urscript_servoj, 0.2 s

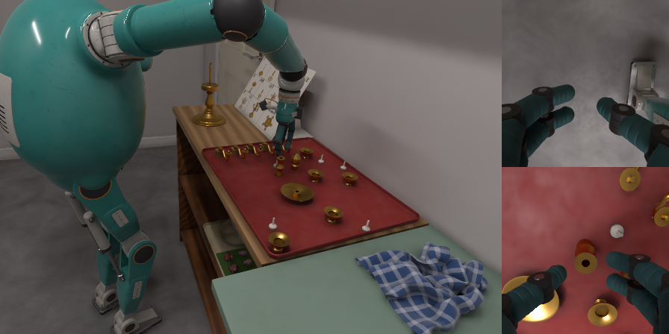R joints 95 102 -110 108 101 -62 -5, 356 -478 918, 1 1 -100, 92 40 2, 36, tips 0 -26 145, 12 27 146, -12 27 146. L joints 23 44 -97 70 -158 27 -7, 129 330 426, 1 0 -100, 0 -100 0, 20, tips 0 19 146, 12 -18 147, -12 -18 147. Torso joints 487. Base. Camera -337 -1010 1314, 64 60 -48, 71 -70 8
servoj([1.6588, 1.7841, -1.9162, 1.8850, 1.7588, -1.0862, -0.0816]) # right
rq_move(183) # right
set_thumb([0.000, -0.026, 0.145]) # right
set_index([0.012, 0.027, 0.146]) # right
set_middle([-0.012, 0.027, 0.146]) # right
servoj([0.4081, 0.7601, -1.6973, 1.2268, -2.7587, 0.4721, -0.1296]) # left
rq_move(215) # left
set_thumb([0.000, 0.019, 0.146]) # left
set_index([0.012, -0.018, 0.147]) # left
set_middle([-0.012, -0.018, 0.147]) # left
set_torso([0.487])
set_base([0.000, 0.000, 0.0000])

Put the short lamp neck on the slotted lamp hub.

servoj([1.6590, 1.7836, -1.9162, 1.8864, 1.7563, -1.0876, -0.0777]) # right
rq_move(170) # right
set_thumb([0.000, -0.030, 0.146]) # right
set_index([0.012, 0.029, 0.147]) # right
set_middle([-0.012, 0.028, 0.147]) # right
rq_move(214) # left
set_thumb([0.000, 0.019, 0.145]) # left
set_base([0.000, 0.000, -0.0001])
